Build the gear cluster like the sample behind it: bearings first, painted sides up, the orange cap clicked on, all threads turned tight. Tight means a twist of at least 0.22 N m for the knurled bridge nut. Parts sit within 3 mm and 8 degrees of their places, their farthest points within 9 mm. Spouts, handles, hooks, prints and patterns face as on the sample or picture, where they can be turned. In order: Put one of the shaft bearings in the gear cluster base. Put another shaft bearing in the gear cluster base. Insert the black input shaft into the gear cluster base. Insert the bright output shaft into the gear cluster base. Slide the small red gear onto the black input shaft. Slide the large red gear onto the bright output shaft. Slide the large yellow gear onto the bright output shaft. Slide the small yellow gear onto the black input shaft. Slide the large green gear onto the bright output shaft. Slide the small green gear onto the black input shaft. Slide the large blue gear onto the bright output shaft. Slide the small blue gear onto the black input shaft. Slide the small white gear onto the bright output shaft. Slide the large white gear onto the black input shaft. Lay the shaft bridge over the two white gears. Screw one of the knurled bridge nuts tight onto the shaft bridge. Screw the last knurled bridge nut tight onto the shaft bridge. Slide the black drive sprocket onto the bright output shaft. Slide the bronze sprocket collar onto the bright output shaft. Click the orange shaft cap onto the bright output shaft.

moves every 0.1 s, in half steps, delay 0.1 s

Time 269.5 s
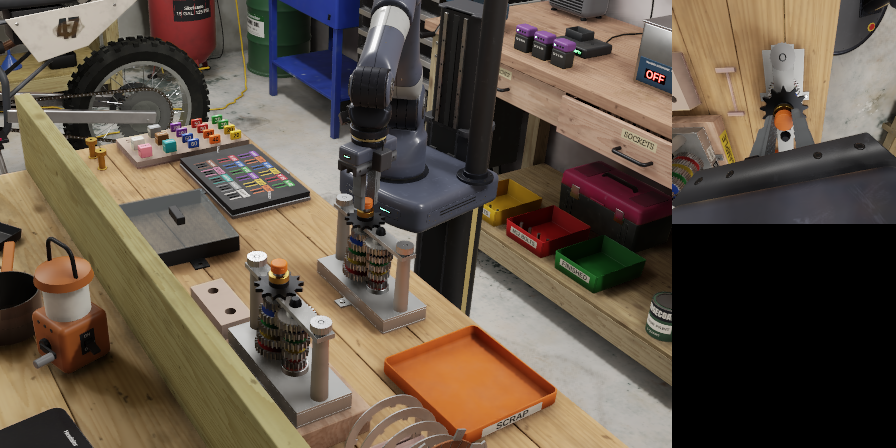C529 R519697614501600500569500572024e533611692

hold
hold
R498498504500500500510
hold
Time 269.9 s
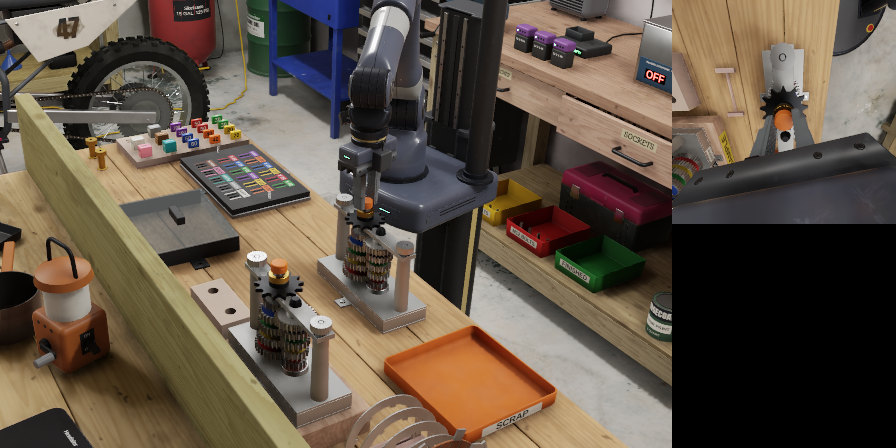C529 R519697614501600500569499572029e533611692

R499498502
hold
R499486502500500500531
R499464502
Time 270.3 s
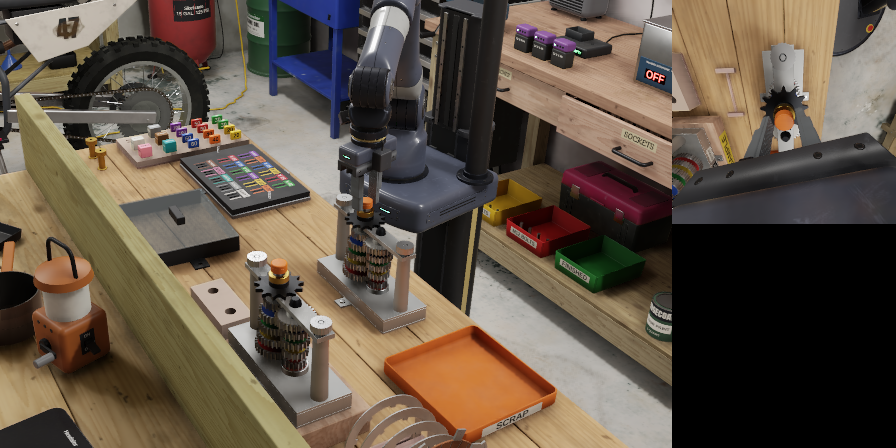C529 R519696613501600500569499572043e533611692

R500438504
R500416504
R499416502
R499436502
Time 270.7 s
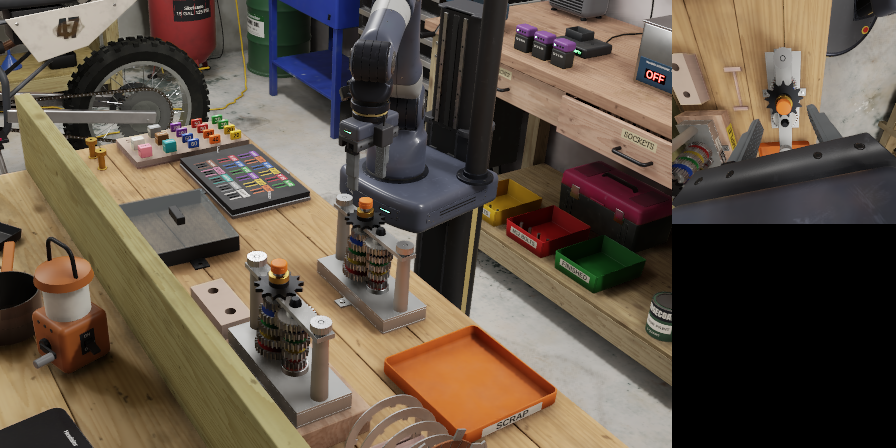C529 R519680614501600500569499572065e534609696

R499464502
R499484502
hold
hold
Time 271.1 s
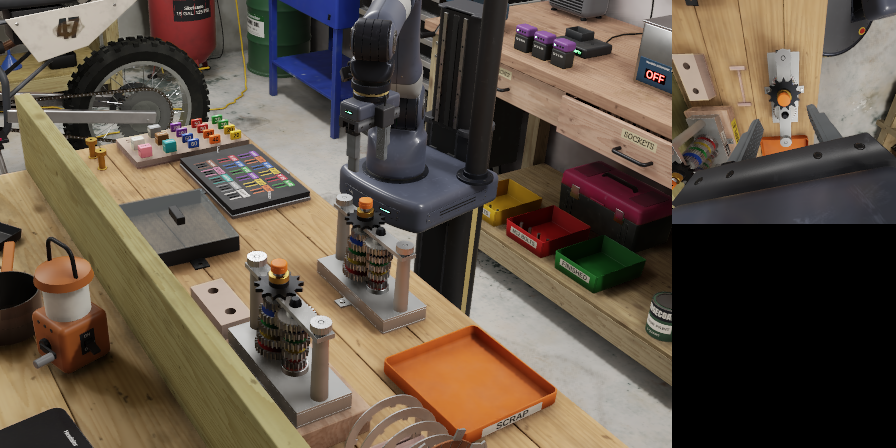C529 R519675613501600500569499572065e534609696

hold
hold
hold
hold
